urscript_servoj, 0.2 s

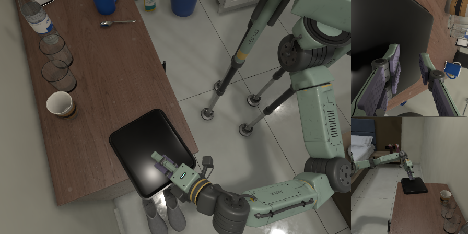R joints -39 72 72 101 -118 -73 -41, 673 -262 59, -25 -79 -56, -14 -54 83, 28. Torso joints 562. Camera 758 -217 694, -33 -9 -94, -40 92 6
servoj([-0.6887, 1.2563, 1.2538, 1.7586, -2.0525, -1.2811, -0.7239])
rq_move(195)
set_torso([0.562])

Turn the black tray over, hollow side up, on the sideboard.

servoj([-0.6750, 1.1892, 1.2018, 1.5776, -2.2004, -1.4223, -0.4939])
rq_move(187)
set_torso([0.560])
